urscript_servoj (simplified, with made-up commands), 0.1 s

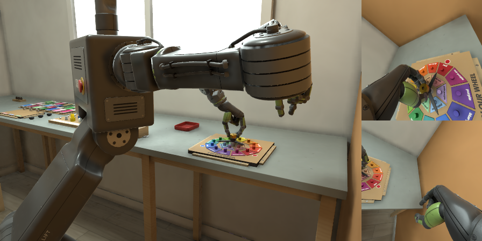R joints 99 80 -85 128 72 -75 50, 427 -309 221, 1 0 -100, 100 0 1, 13, tips 15 27 124, 15 67 125, 7 44 74, -10 40 66, -22 39 60. L joints 91 24 -107 101 54 -52 64, 505 -1 65, 0 0 -100, -87 49 1, 19, tips 16 -29 124, 23 -64 125, 5 -62 124, -10 -42 56, -22 -41 51. Torso joints 388. Base. Camera -198 -805 372, 48 84 -23, 87 -50 0
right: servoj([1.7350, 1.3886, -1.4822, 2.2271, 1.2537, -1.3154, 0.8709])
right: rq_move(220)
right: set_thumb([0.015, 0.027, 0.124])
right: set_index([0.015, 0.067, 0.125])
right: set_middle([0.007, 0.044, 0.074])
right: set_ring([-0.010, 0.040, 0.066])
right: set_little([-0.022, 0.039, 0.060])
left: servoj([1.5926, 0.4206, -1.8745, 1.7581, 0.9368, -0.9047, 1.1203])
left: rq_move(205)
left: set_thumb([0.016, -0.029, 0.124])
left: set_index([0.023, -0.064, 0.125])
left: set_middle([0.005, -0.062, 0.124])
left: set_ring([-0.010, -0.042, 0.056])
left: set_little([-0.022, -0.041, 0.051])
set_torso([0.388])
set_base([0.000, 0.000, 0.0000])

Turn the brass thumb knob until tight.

right: servoj([1.7339, 1.3911, -1.4830, 2.2290, 1.2522, -1.3138, 0.8711])
right: rq_move(221)
right: set_index([0.015, 0.066, 0.125])
right: set_little([-0.021, 0.038, 0.059])
left: servoj([1.6132, 0.4542, -1.9161, 1.6928, 1.1804, -0.6733, 0.6585])
left: rq_move(244)
left: set_thumb([0.018, -0.059, 0.112])
left: set_index([0.021, -0.047, 0.120])
left: set_middle([0.005, -0.049, 0.119])
left: set_ring([-0.011, -0.043, 0.056])
left: set_little([-0.021, -0.041, 0.052])
set_base([0.000, 0.000, -0.0001])
